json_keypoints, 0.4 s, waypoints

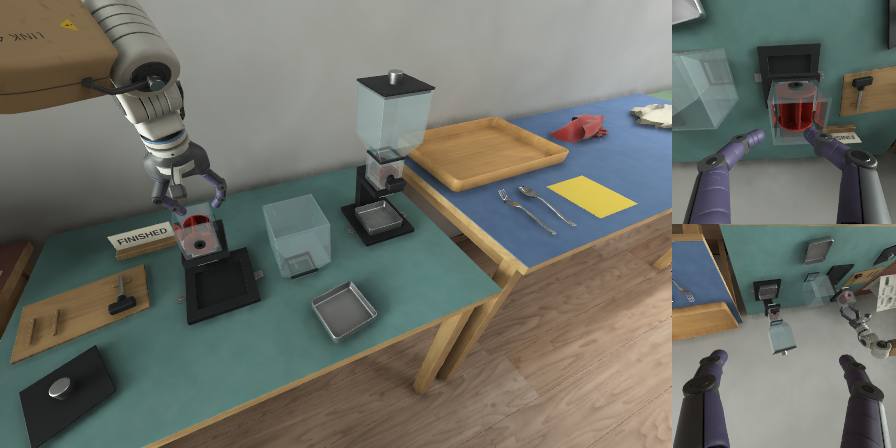R 339 -440 440, 69 56 -46, -47 83 30, 126, tips 0 -74 146, 0 74 147. L 563 234 246, 24 9 -97, -34 94 0, 45, tips 0 31 146, 0 -31 147. Base. Camera 109 -8 589, 75 -4 -66, -6 -100 0
{"right": {"points": [255.8, -506.9, 495.5, 372.9, -500.6, 418.2, 304.5, -379.4, 462.5], "thumb": [0.0, -74.4, 146.1], "index": [0.0, 73.6, 146.7]}, "left": {"points": [534.6, 223.5, 362.4, 552.6, 264.5, 246.5, 574.4, 203.3, 246.4], "thumb": [0.0, 31.1, 145.9], "index": [0.0, -30.5, 146.5]}, "base": [0.0, 0.0, 0.000]}

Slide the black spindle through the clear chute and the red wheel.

{"right": {"points": [255.4, -506.2, 496.0, 372.6, -499.9, 418.8, 304.2, -378.6, 462.9]}, "left": {"points": [532.4, 228.9, 363.1, 550.7, 269.6, 247.2, 572.4, 208.9, 247.2], "thumb": [0.0, 30.7, 145.8], "index": [0.0, -30.3, 146.4]}, "base": [0.3, -0.1, 0.000]}
